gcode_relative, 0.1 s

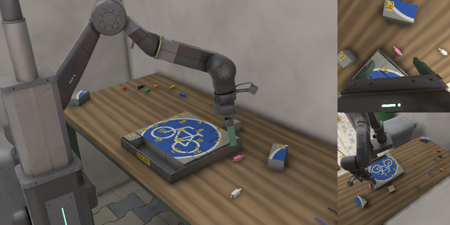R -257 -571 945, -9 -11 -99, -80 60 0, 110. Camera -1097 134 1555, 79 -44 -43, -52 -85 -7

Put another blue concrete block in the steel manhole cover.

G91 G1 X-20.3 Y-17.2 Z-1.7 A-0.1 B-0.2 C-3.0 S109.7
